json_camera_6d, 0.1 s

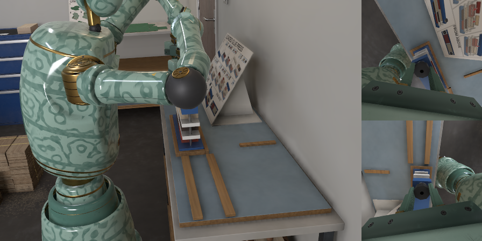R 26 -68 1113, 4 92 39, -93 17 -31, 34. L 2 -170 1347, 4 92 39, 83 19 -53, 34. Base. Camera 572, -5 -92 -39
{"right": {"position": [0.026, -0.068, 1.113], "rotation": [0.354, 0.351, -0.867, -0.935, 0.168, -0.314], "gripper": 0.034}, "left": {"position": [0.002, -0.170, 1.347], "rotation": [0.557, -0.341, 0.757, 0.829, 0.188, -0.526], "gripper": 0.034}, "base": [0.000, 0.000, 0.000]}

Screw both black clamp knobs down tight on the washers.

{"right": {"position": [0.025, -0.068, 1.113], "rotation": [0.201, 0.375, -0.905, -0.979, 0.109, -0.173], "gripper": 0.023}, "left": {"position": [0.002, -0.170, 1.347], "rotation": [0.682, -0.306, 0.664, 0.730, 0.237, -0.641], "gripper": 0.023}, "base": [0.000, 0.000, 0.000]}
